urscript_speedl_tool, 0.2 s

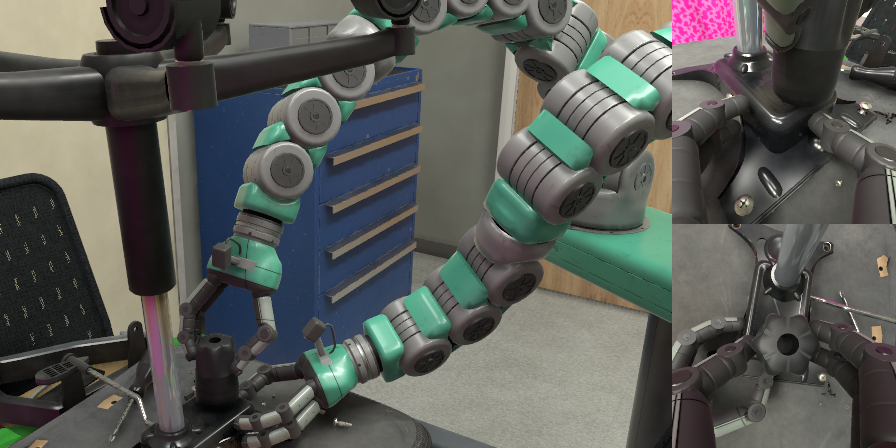R -141 444 781, -29 86 -42, -92 -14 36, 39, tips 0 -30 145, 12 27 147, -12 26 146. L -109 518 774, -91 29 -30, -31 0 95, 53, tips 0 29 145, 12 -37 147, -12 -45 146. Camera 1281, 0 33 94, 100 -1 0

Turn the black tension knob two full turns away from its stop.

speedl(in_tool([0.004, -0.008, 0.002, -0.50, -0.14, 0.86]), a=5) # right
rq_move(207) # right
set_thumb([0.000, 0.000, 0.000]) # right
set_index([0.000, 0.000, 0.000]) # right
set_middle([0.000, 0.000, 0.000]) # right
speedl(in_tool([0.000, -0.002, 0.000, 0.00, 0.00, 0.00]), a=5) # left
rq_move(179) # left
set_thumb([0.000, 0.000, 0.000]) # left
set_index([0.000, 0.000, 0.000]) # left
set_middle([0.000, 0.000, 0.000]) # left
